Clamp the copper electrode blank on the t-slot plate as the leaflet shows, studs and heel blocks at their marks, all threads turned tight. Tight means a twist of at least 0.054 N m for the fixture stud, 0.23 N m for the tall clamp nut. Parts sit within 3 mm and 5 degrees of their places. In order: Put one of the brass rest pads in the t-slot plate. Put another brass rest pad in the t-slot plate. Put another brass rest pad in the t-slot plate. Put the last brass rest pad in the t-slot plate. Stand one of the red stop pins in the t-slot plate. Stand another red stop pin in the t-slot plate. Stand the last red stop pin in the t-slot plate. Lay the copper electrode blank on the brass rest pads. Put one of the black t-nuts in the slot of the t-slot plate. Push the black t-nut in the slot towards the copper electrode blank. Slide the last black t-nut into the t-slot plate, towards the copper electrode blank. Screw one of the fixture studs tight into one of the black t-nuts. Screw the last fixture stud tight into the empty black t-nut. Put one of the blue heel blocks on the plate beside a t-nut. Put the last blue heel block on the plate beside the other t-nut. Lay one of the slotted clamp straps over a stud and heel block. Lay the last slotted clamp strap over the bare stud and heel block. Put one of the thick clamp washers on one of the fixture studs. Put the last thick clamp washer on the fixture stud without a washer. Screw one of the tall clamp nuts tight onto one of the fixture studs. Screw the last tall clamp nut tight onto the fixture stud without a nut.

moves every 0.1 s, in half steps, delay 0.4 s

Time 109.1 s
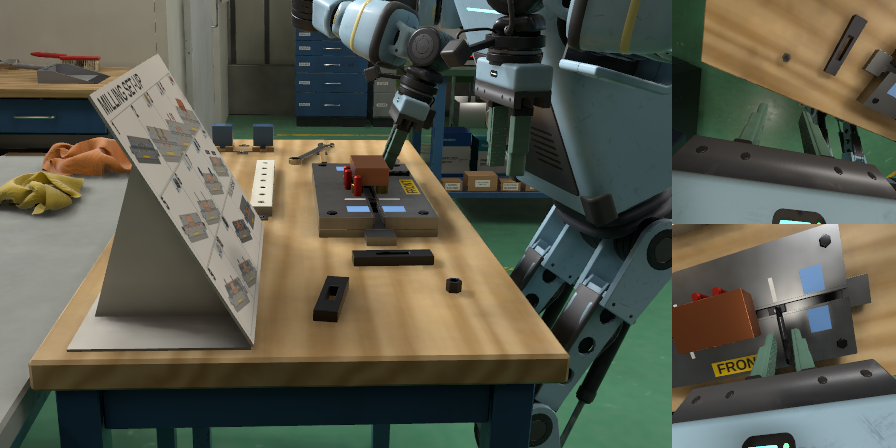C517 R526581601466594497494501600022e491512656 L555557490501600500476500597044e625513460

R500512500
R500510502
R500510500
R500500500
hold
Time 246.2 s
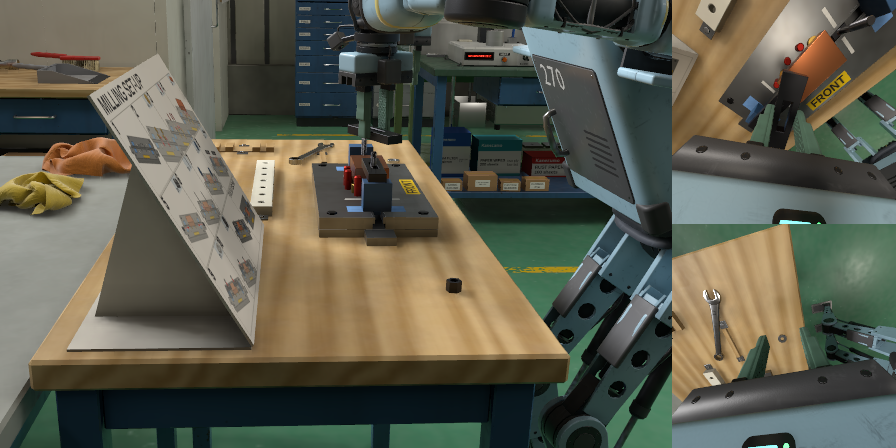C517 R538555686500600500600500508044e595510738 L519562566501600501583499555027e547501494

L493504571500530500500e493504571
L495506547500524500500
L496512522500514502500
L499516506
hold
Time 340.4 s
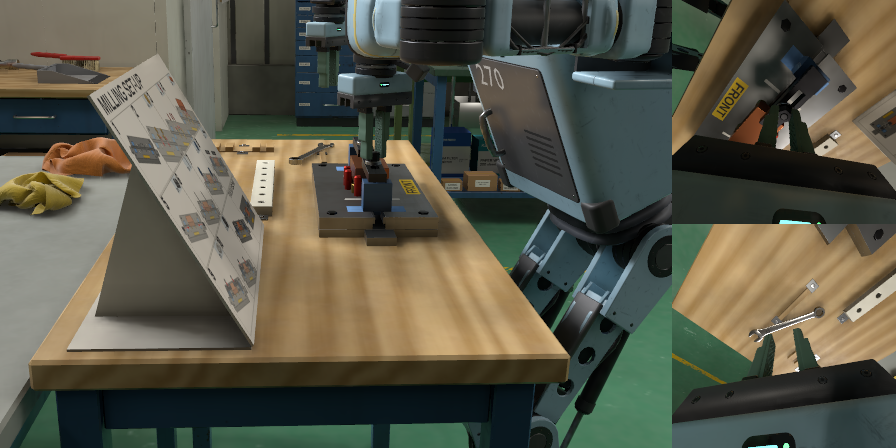C517 R498555673500600499453499412027e547510733 L519569562501600500412501453016e533512486

L500500500500500500509
hold
hold
L500500500500492500500
L500500500500456500500
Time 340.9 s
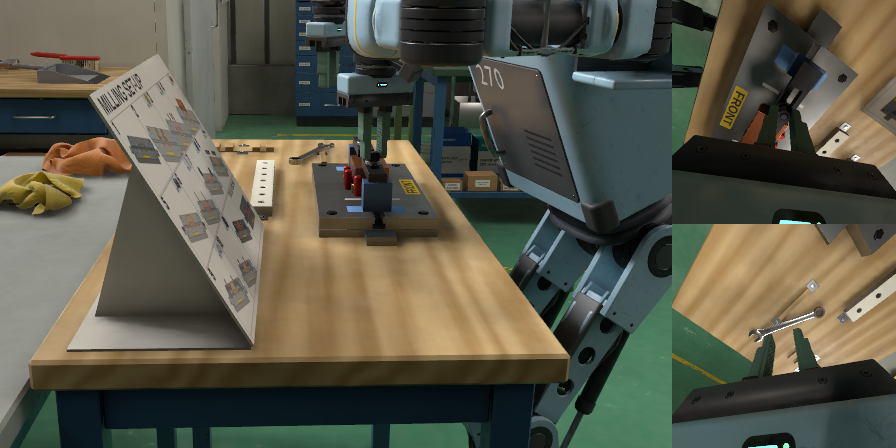C517 R498555673500600499453499412027e547510733 L519569562501600500407501462024e533512486

L500500500500416502500e500496498
L500500500500394502500
L500500500500386500500
L500500500500382500500e500498500
L500500500500382502500
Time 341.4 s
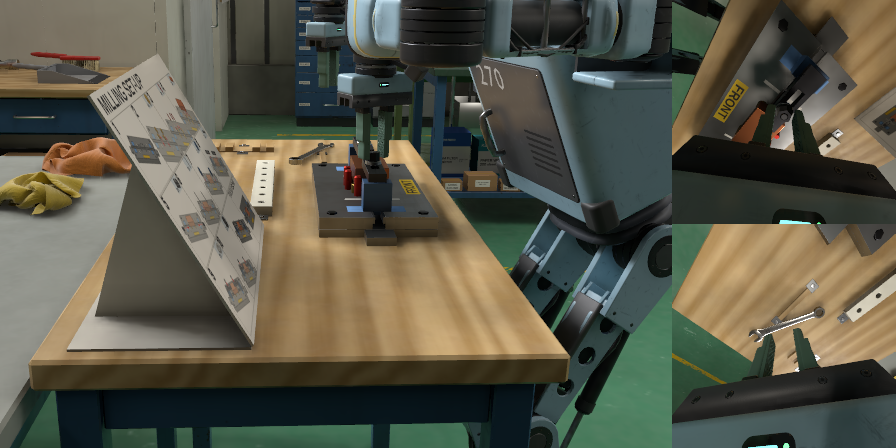C517 R498555673500600499453499412027e547510733 L519569562501600500419501442025e533512486

L500498500500384502500
L500500500500384500500
L500500500500382500500e500496500
L500500500500382500500
L500500500500382500500
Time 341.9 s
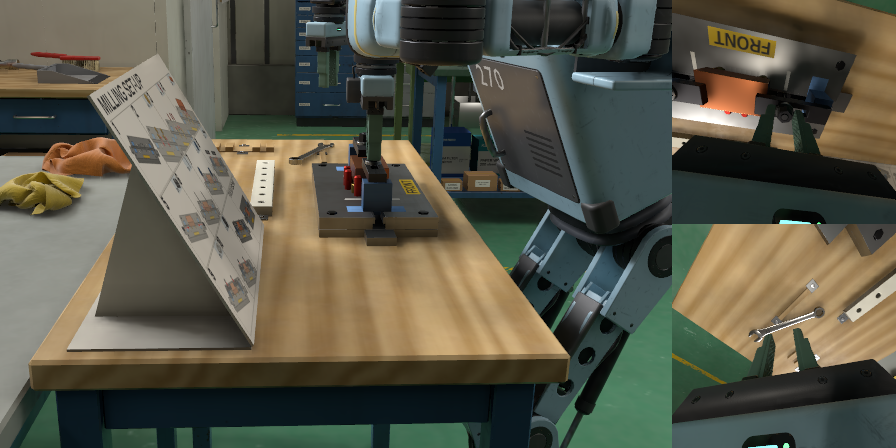C517 R498555673500600499453499412027e547510733 L519569563501600500513500401025e533512486

L500500500500382500500
L500500500500382502500e500496500
L500500500500382500500
L500500500500382500500
L500500500500382500500
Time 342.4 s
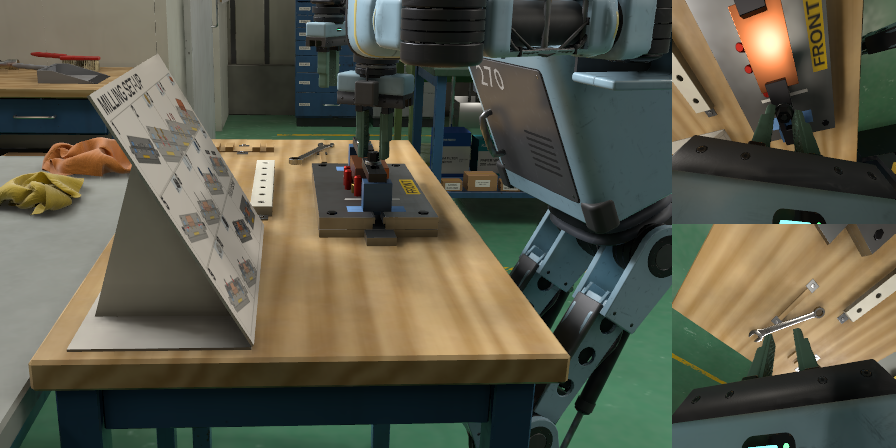C517 R498555673500600499453499412027e547510733 L519569562501600501595499468025e533512486

L500500500500382500500e500496502
L500500500500382500500
L500500500500382500500
L500500500500382500500
L500500500500382500500e500496500
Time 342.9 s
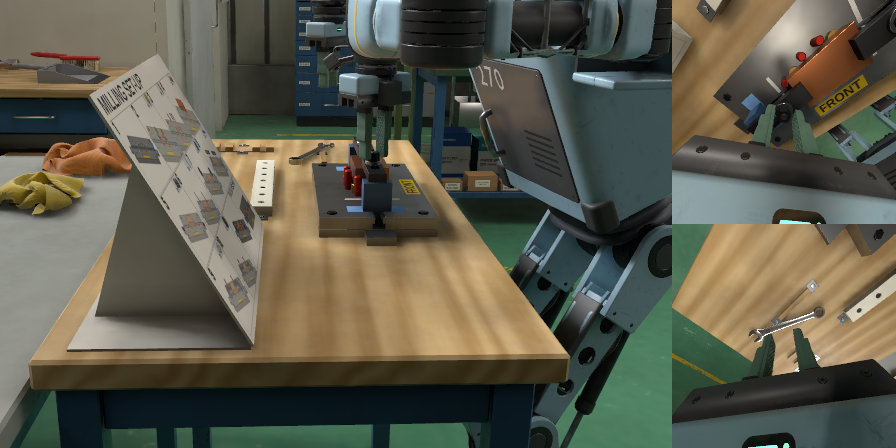C517 R498555673500600499453499412027e547510733 L519569563501600501571499571025e533513486

L500500500500384500500
L500500500498390502500
L500500500500400502500
L500500500500438500500
hold
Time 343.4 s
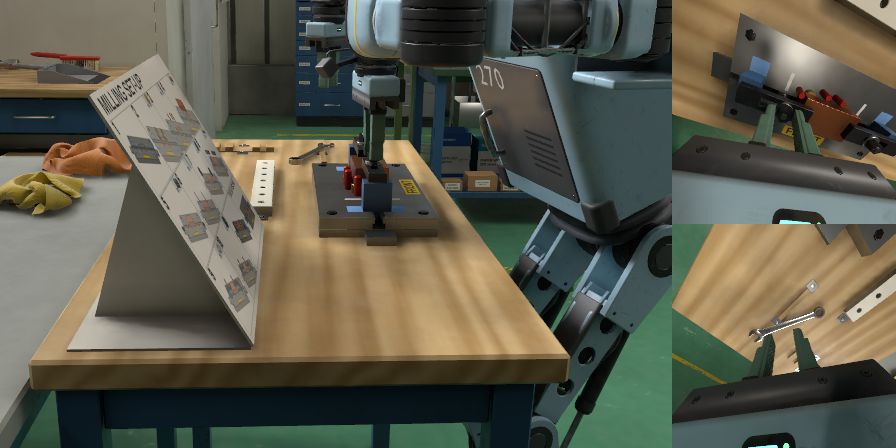C517 R498555673500600499453499412027e547510733 L519569562501600501468500595025e533512486

L500500500500498500500
hold
L500500500500500500475
hold
hold
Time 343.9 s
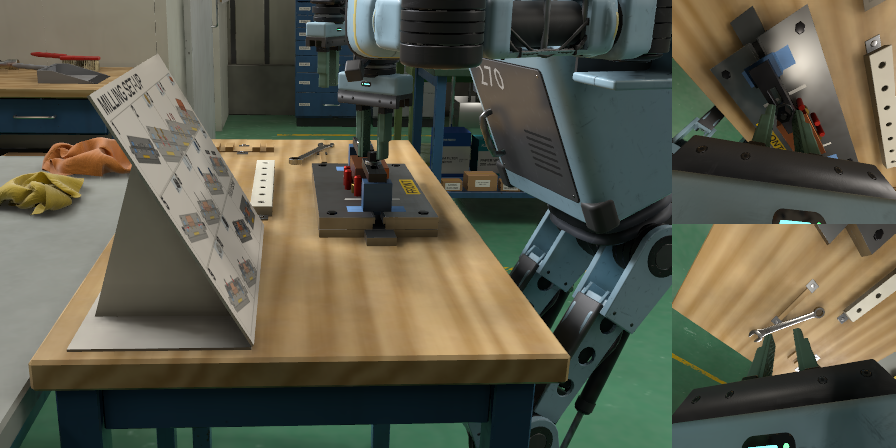C517 R498555673500600499453499412027e547510733 L519569562501600500421501561025e533513486

hold
L500500500500506500500
L500500500500538500500
L500500500500572500500e500494500
L500500500500596500500
L500500500500610498500
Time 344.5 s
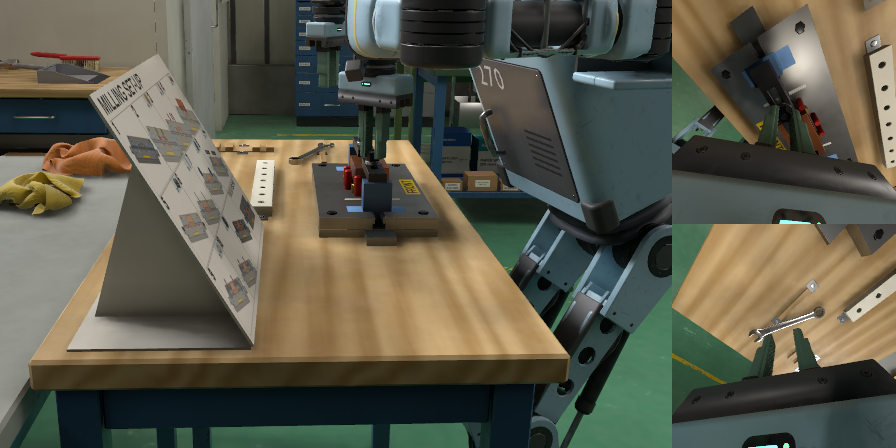C517 R498555673500600499453499412027e547510733 L519569562501600500421501561016e533513486

L500500500500618498500e500498500
L500500500500618498500
L500500500500618500500
L500500500500618500500
L500500500500618500500e500496502
